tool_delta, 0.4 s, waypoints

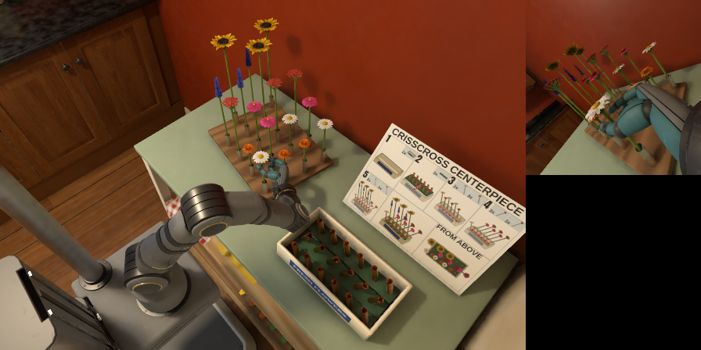R -6 859 658, -78 17 60, 61 4 79, 11, tips 12 23 104, 13 56 105, 5 37 62. Base. Camera 1017, -1 81 58, 100 1 0

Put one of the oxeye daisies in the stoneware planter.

R500500500500499501493t500505500i500496500m500500500 B500500500
